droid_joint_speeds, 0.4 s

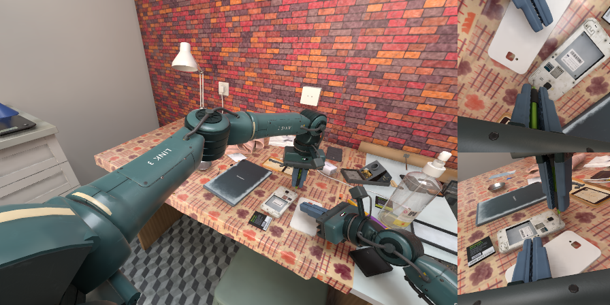R joints 52 21 -65 86 -102 28 -25, 546 93 45, 37 86 -34, 92 -39 0, 1. L joints 94 13 -104 46 -78 83 -126, 624 144 59, 1 -1 -100, -39 92 -1, 11. Torso joints 252. Base. Head 35 30. Camera 103 52 454, 71 49 -51, 57 -82 0

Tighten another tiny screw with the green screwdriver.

[-0.01, 0.00, 0.00, -0.01, 0.01, -0.01, -0.02, 1.00, -0.01, 0.00, 0.01, 0.00, -0.02, 0.00, -1.58, 1.00, 0.005, 0.000, 0.000, 0.000, 0.00, 0.00]
